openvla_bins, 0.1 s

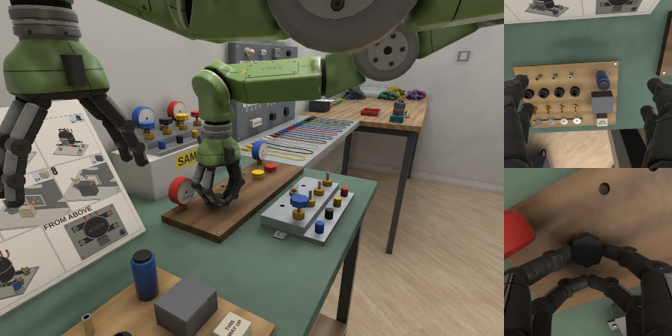R -72 72 669, 0 93 36, 80 -21 56, 31, tips 18 -24 146, 18 23 146, -18 6 141, -18 -6 141. L -214 3 363, 0 94 35, 59 -29 76, 126, tips 18 74 147, 18 -74 147, -18 -74 147, -18 74 147. Base. Camera 323, 0 -94 -35

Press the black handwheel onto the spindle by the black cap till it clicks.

139 121 125 128 118 124 32 128 128 128 128 128 128 128 128 128 128 128 128 128 128 128 128 128 128 255 128 128 128 128 128 128 128 128 128 128 128 128 128 128 128
